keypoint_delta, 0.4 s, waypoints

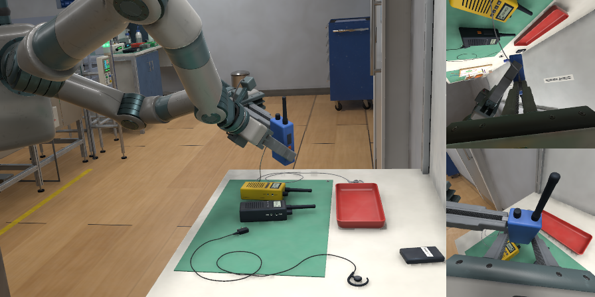R 114 372 1252, 61 60 52, 50 22 -84, 55. L 95 315 1278, 51 21 -83, 86 -15 48, 9. Camera 1336, -2 27 96, 100 8 0

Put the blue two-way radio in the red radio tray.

R500500500505501491495497508 L500499500518498509481504489
